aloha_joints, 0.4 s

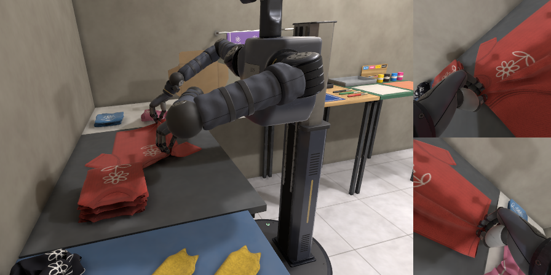R joints 49 101 -73 121 -122 32 -141, 419 -451 49, 3 0 -100, 100 1 3, 0, tips 20 47 121, 23 61 127, 5 51 123, -13 51 122, -28 53 109. L joints 77 5 -97 114 38 -101 107, 416 -77 49, 3 0 -100, -100 -2 -3, 0, tips 16 -44 122, 20 -59 125, 3 -57 125, -13 -53 121, -28 -54 109. Torso joints 636. Base. Camera 484 847 457, -21 -90 -38, -97 25 -5
[1.336, 0.089, -1.691, 1.982, 0.662, -1.766, 1.875, 0.00, 0.016, -0.044, 0.122, 0.020, -0.059, 0.125, 0.003, -0.057, 0.125, -0.013, -0.053, 0.121, -0.028, -0.054, 0.109, 0.856, 1.765, -1.282, 2.104, -2.125, 0.552, -2.456, 0.00, 0.020, 0.047, 0.121, 0.023, 0.061, 0.127, 0.005, 0.051, 0.123, -0.013, 0.051, 0.122, -0.028, 0.053, 0.109, 0.636, 0.000, 0.000, 0.000]

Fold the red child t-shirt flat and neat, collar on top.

[1.458, 0.086, -1.610, 2.013, 0.823, -1.801, 1.871, 0.00, 0.021, -0.076, 0.102, 0.019, -0.036, 0.115, 0.005, -0.046, 0.119, -0.013, -0.052, 0.121, -0.028, -0.055, 0.109, 0.899, 1.820, -1.152, 2.135, -1.896, 0.682, -2.610, 0.00, 0.021, 0.078, 0.101, 0.019, 0.034, 0.115, 0.005, 0.044, 0.120, -0.013, 0.050, 0.122, -0.028, 0.052, 0.109, 0.637, 0.000, 0.000, 0.000]
